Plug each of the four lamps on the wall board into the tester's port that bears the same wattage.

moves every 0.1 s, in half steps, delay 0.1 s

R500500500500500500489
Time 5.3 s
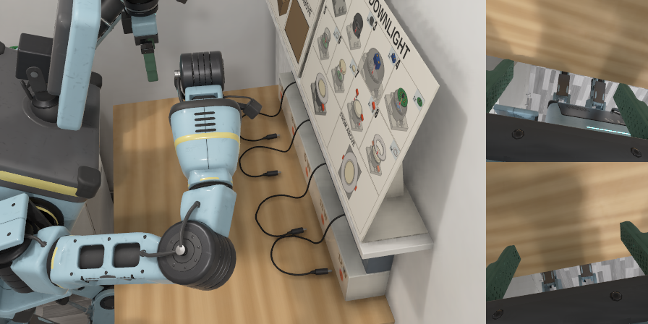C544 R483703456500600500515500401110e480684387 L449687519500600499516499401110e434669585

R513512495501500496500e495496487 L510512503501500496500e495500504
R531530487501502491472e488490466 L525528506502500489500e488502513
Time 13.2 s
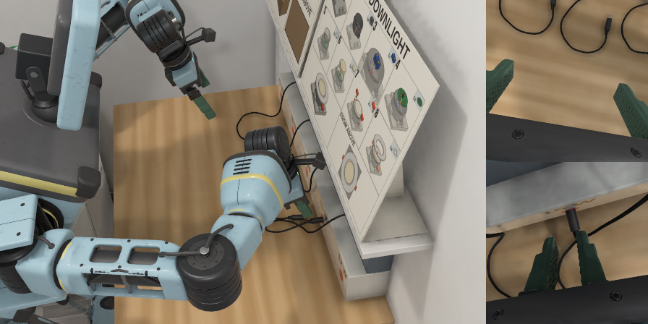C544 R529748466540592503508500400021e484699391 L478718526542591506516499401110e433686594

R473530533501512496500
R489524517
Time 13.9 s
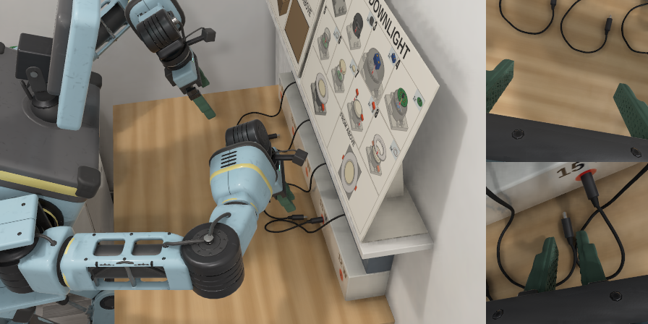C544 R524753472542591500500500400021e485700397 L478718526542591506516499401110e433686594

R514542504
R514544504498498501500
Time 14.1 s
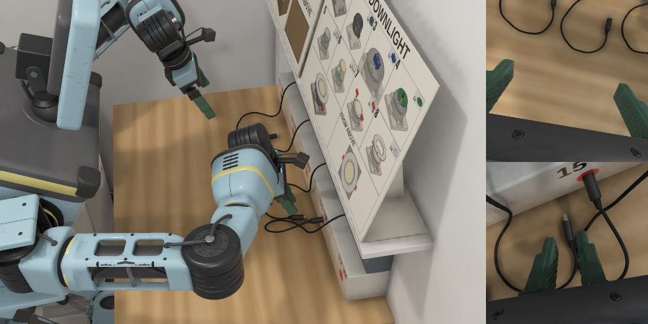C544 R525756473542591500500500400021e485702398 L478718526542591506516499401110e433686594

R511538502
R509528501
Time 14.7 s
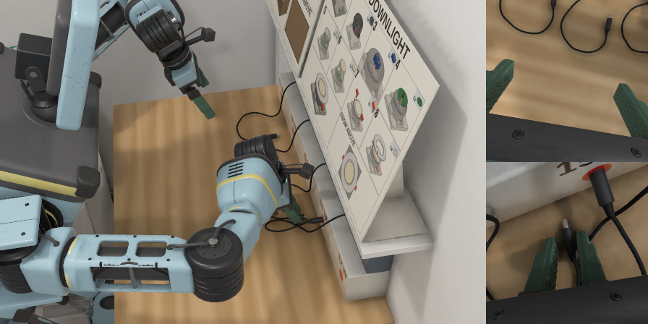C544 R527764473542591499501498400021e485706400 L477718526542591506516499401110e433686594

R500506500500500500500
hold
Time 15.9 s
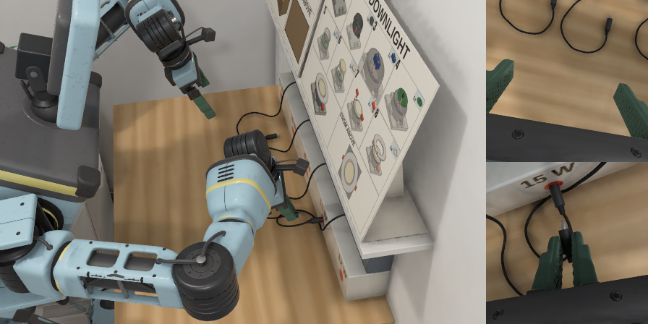C544 R524749459542591502505500400011e482699384 L478718526542591506516499401110e433686594

R517504405498492501500e464498415
R520504406498492501500
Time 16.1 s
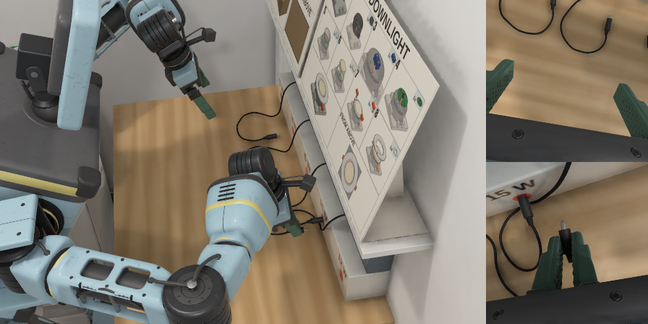C544 R526749448542591503508500400011e479700374 L478718526542591506516499401110e433686594

R528510412500492500500
R535522420500492500500
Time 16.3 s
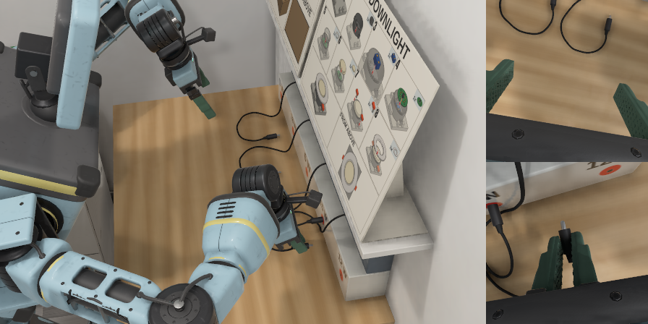C544 R528750438542591504511499401011e474699365 L478718526542591506516499401110e433685594

R538526446
R538526474
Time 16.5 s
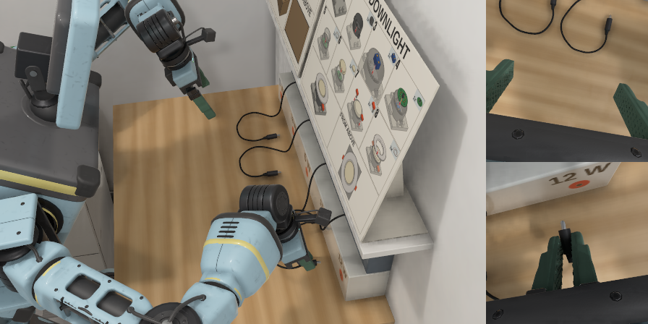C544 R531752429541591505515499401011e471701359 L478718526542591506516499401110e433686594

R523516492
hold
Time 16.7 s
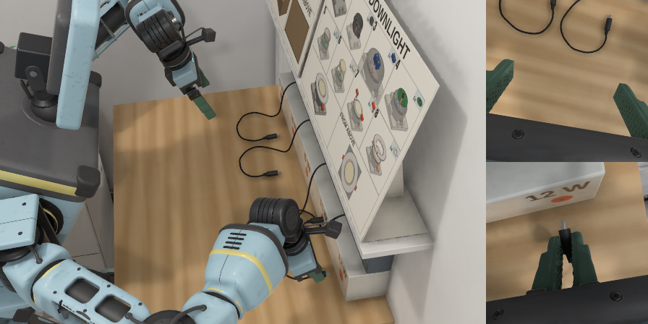C544 R535755425541591506515499401011e470703358 L478718526542591506516499401110e433686594

R500500500
hold
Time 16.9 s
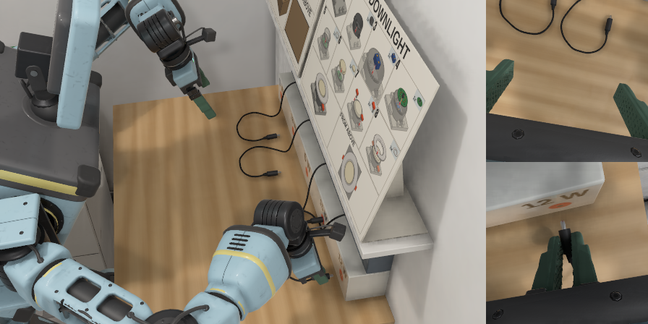C544 R536756425541591505515499401011e471703359 L478718526542591506516499401110e433686594

R502500499
R511500500502500495500
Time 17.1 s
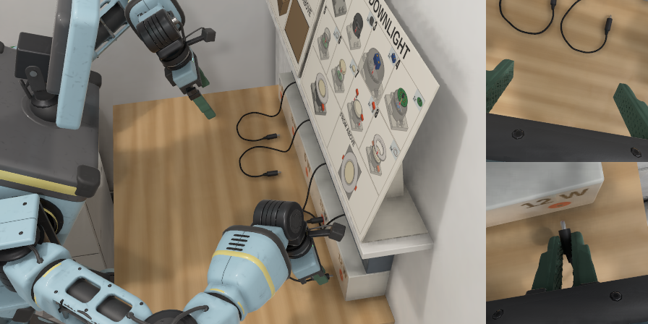C544 R536756425541591505515499401011e471703359 L478718526542591506516499401110e433686594

R520502502503498490500
R520502502
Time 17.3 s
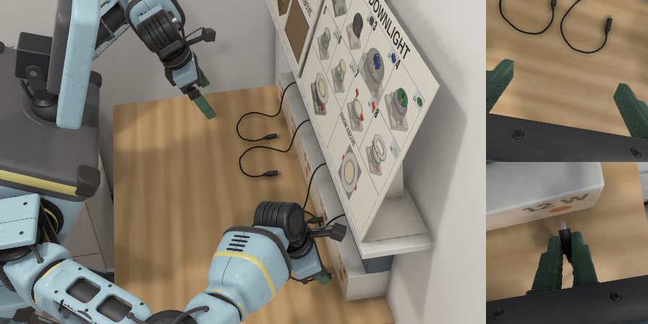C544 R538756425544590506515499401011e470703358 L478718526542591506516499401110e433686594

R518502502
R517500505499500498500
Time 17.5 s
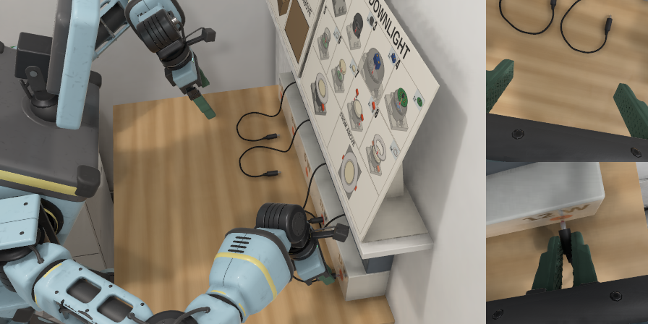C544 R540756425545589507516500401011e471704359 L478718526542591506516499401110e433686594

R518500504
R520500503
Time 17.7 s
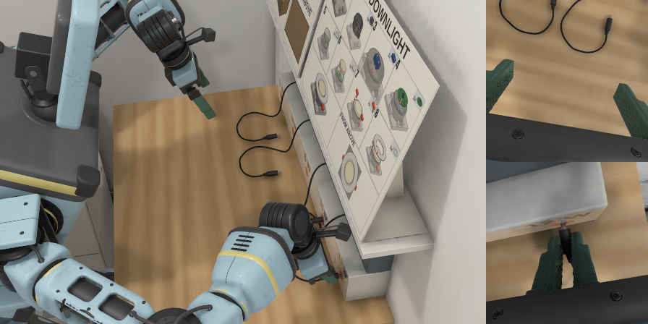C544 R541756426545589506516499401011e471704360 L478718526542591506516499401110e433686594

R523500505
R520500503
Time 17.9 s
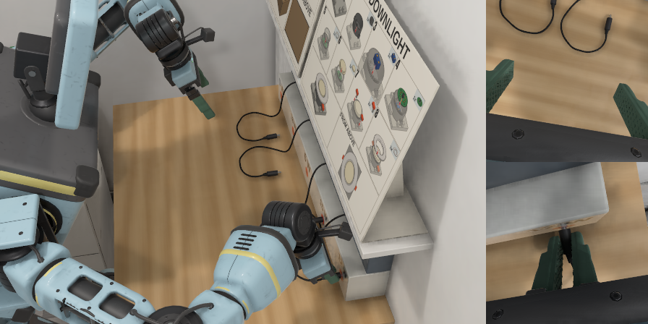C544 R542756426545589506516499401011e472704361 L477718526542591506516499401110e433686594

hold
hold
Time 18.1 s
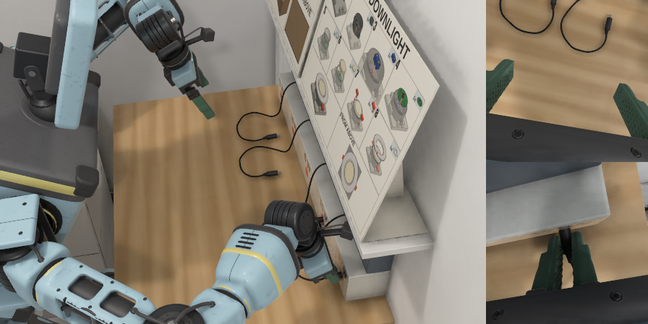C544 R542756426544590506516499401011e472704361 L477718526542591506516499401110e433686594

R506500500
R497500499
R496500499
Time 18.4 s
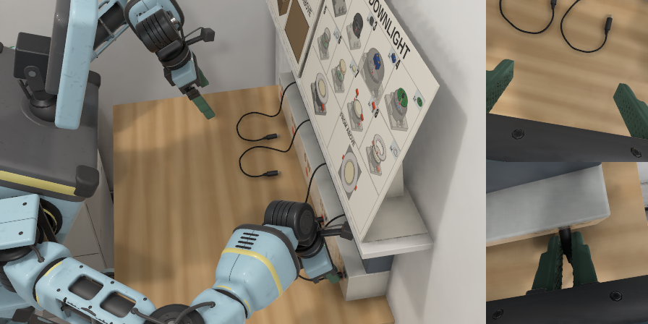C544 R542756426544589506516499401011e472704361 L477718526542591506516499401110e433686594

hold
hold
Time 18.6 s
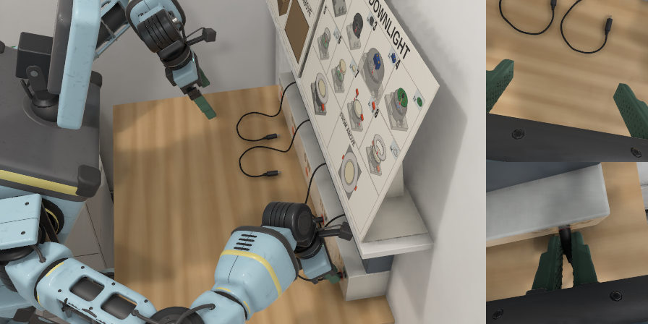C544 R542756426546589506516499401011e472704360 L478718526542591506516499401110e433686594

R498500501501500502514
R496500499501500502510
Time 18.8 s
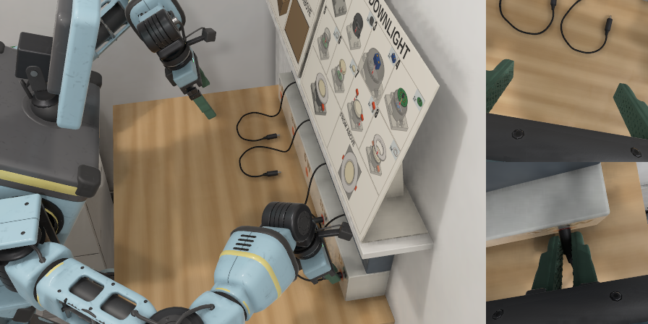C544 R542756426546589506516499401011e472704360 L478718526542591506516499401110e433686594

hold
R500498500
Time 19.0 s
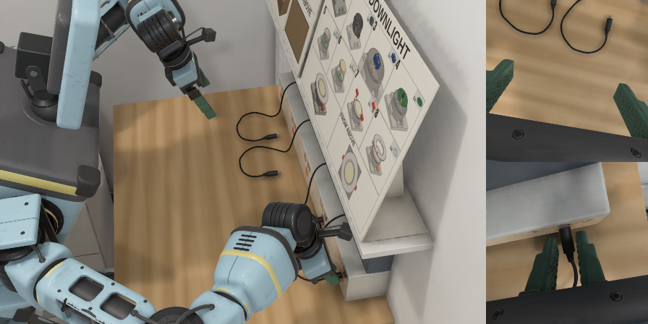C544 R542756426545589507516499401021e472704360 L478718526542591506516499401110e433686594

hold
hold
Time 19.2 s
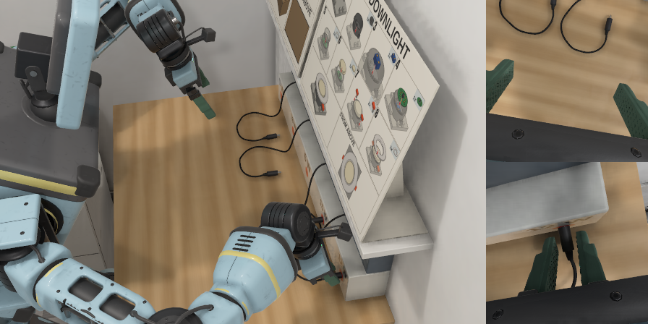C544 R542756426545589507516499401021e472704360 L478718526542591506516499401110e433686594

hold
R493476498 L514514491500500500488
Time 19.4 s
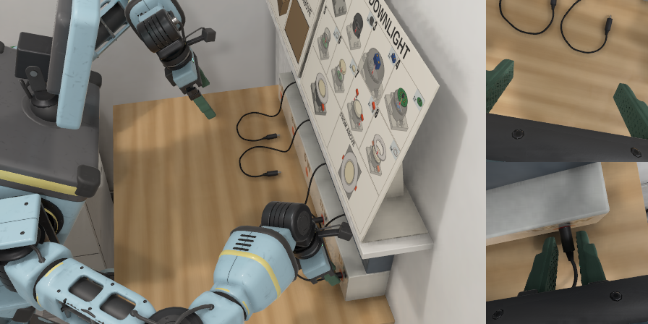C544 R542756426545589507516499401021e472704360 L478718526542591506516499401110e433686594

R480450497 L532530482500500500466
R457436492 L546544473
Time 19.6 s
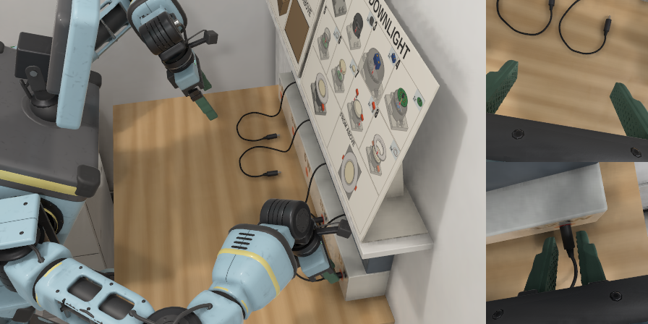C544 R541752426545589507516499401021e471704360 L480720524542591506516499401094e434686594

R435434489499500503500e477464472 L554554468500500500467
R421436486498502505500 L559558464e541524466
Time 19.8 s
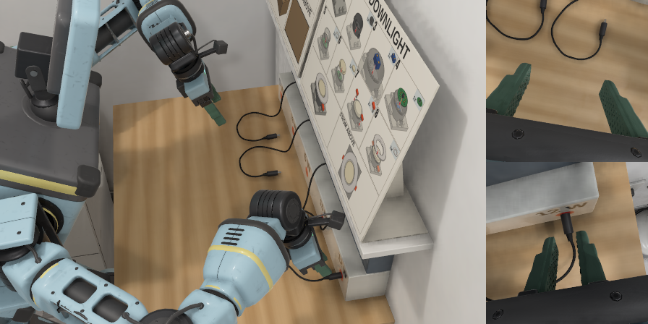C544 R535745425545589507516499401021e470701357 L485726521541591506516499401069e438688591

R417442487498502505500 L561558464499502498473e539522465
R432454488 L560556466
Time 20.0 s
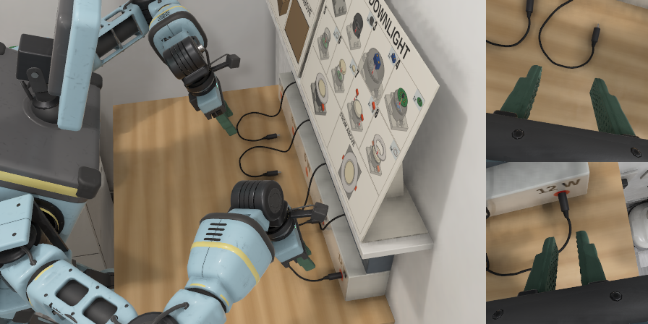C544 R526738424544590506515499401021e467697354 L492732517541591506516500401047e442691587

R451466492499500504500 L561560468500500500483
R473484497 L560562471
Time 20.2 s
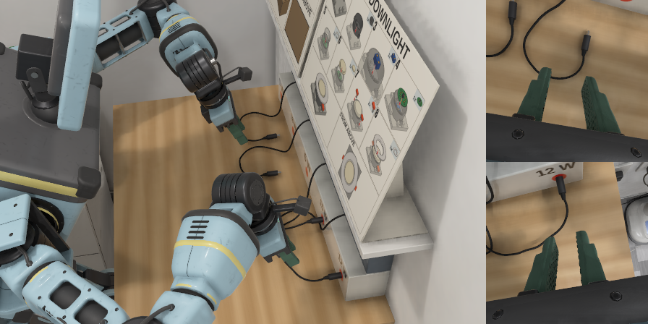C544 R519734422543590506515499401021e464695351 L498739514542591506516500401028e447694583

L556560474499500498500
L545552482
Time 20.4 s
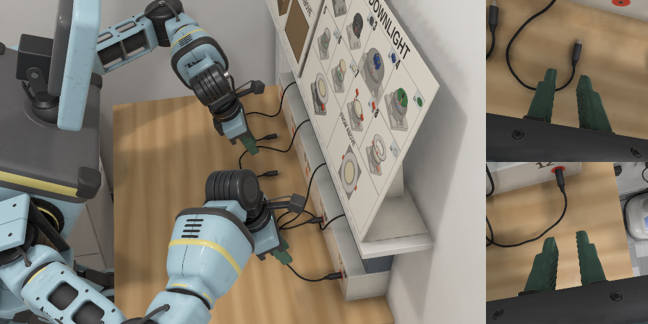C544 R517732422542590506515499401021e463694350 L505745511541591507516500401023e450698579

L530536489
L515518495
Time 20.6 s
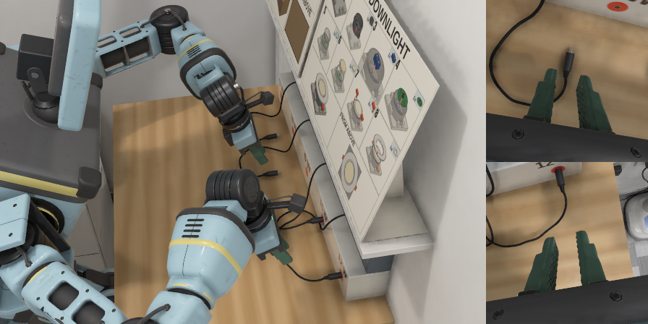C544 R517732422542591506515499401021e463694350 L509751509541591507516500401023e453701576

L506506500500500500503
hold
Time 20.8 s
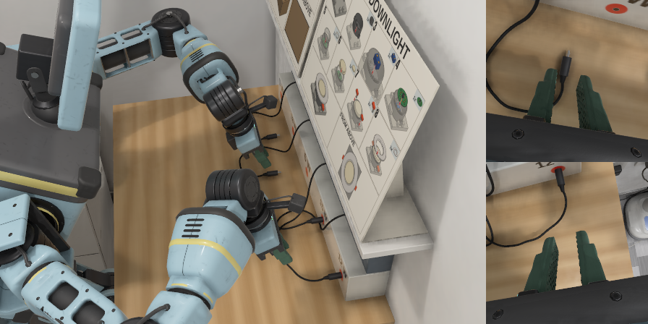C544 R517732422542591506515499401021e463694350 L510752508542591506516500401023e454703575

L500500500500500500496
hold
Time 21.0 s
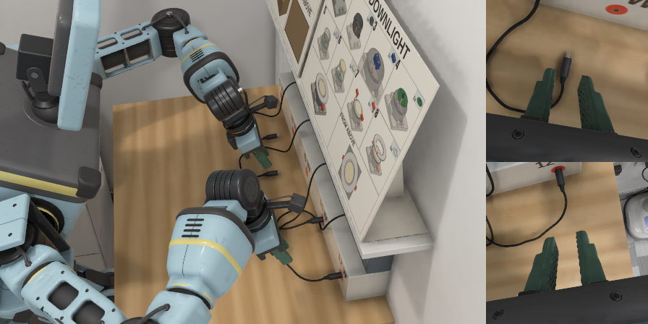C544 R517732422542591506515499401021e463694350 L511752509541591507516500401026e454703574

hold
hold
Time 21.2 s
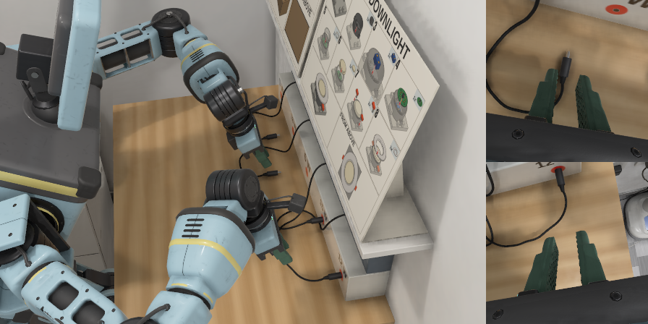C544 R517732422542591506515499401021e463694350 L511752509542591507516500401021e454703574

L503514501
L507530502e500510500
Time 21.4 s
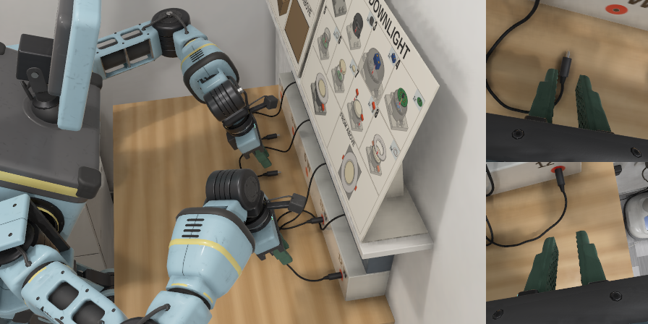C544 R517732422542591506515499401021e463694350 L511753509542591507516500401021e454703574

L511542502e500516500
L513546502e500520500
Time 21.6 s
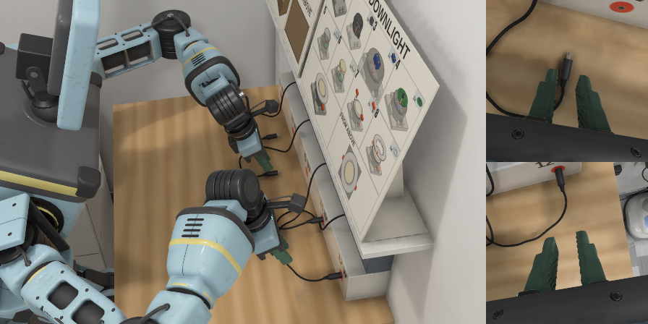C544 R517732422542591506515499401021e463694350 L512756509542591506516500401021e454704574

L511540502
L507526502
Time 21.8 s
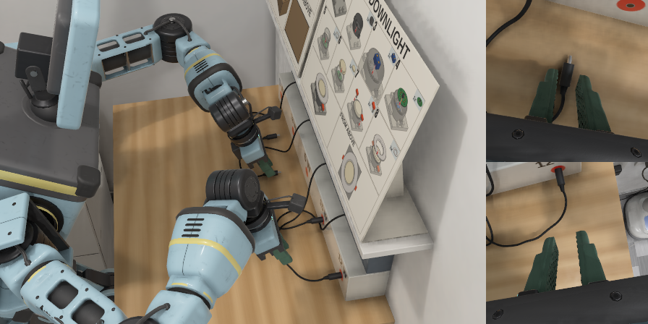C544 R517732422542591506515499401021e463693350 L513762509541591507516500401021e454706574

L504514501
hold
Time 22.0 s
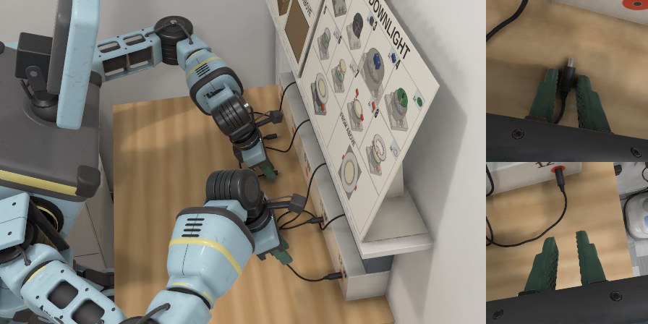C544 R517732422542591506515499401021e463693350 L514764509541591507516500401021e454708574

hold
L498500501499500498478
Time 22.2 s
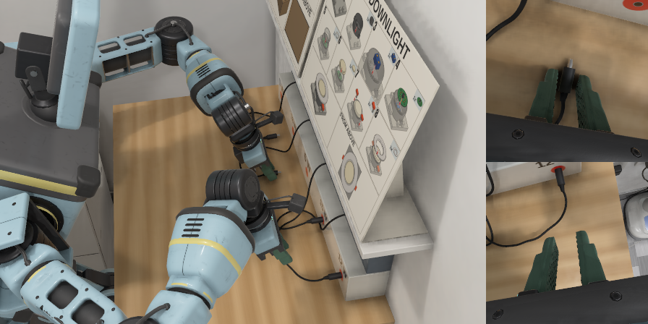C544 R517732422542591506515499401021e463693350 L514764509542591507516500401021e454708573

hold
L500500500
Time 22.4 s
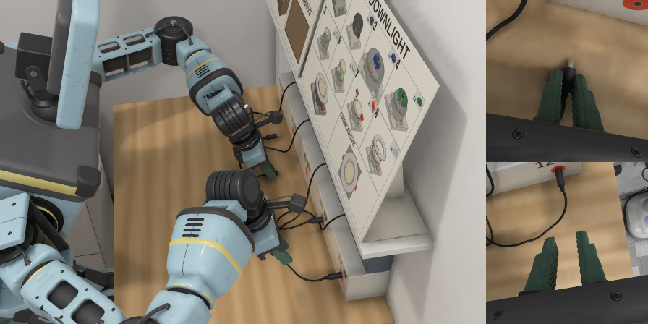C544 R517732422542591506515499401021e463693350 L514764509542590506516499401012e454708574

hold
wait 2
L496476501
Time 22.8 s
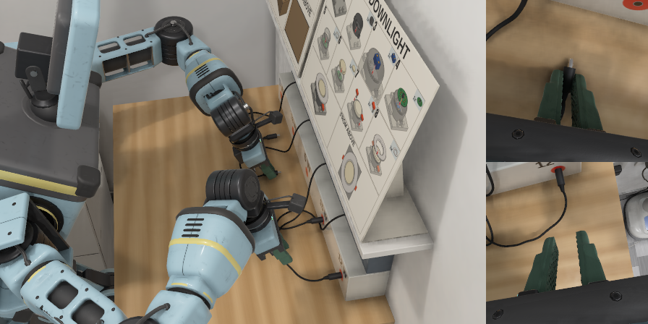C544 R517732422542591506515499401021e463693350 L514764509542590506516499401011e454708574

L491448503
L485424505
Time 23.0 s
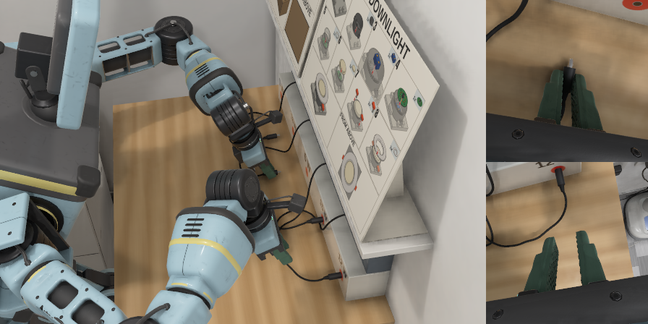C544 R517732422542591506515499401021e463693350 L513762509542590506516499401011e454707574

L482412510e489448512
L483412525501500502500
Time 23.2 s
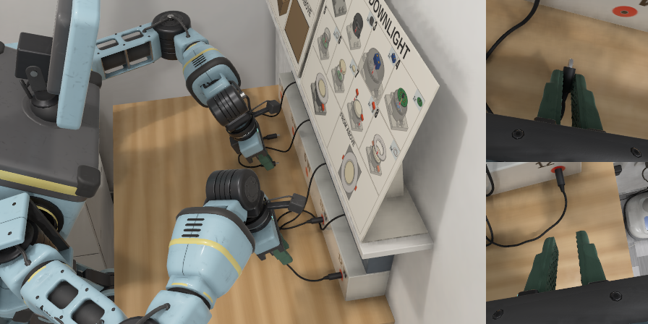C544 R517732422542591506515499401021e463693350 L512754510543590506516499401011e453704575

L481420543
L482448568
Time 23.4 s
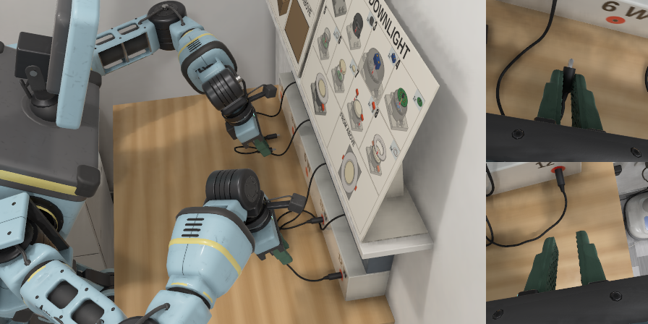C544 R517732422542591506515499401021e463693350 L510744512542590506516499401011e451698577

R500500500 L484476586
L485496595
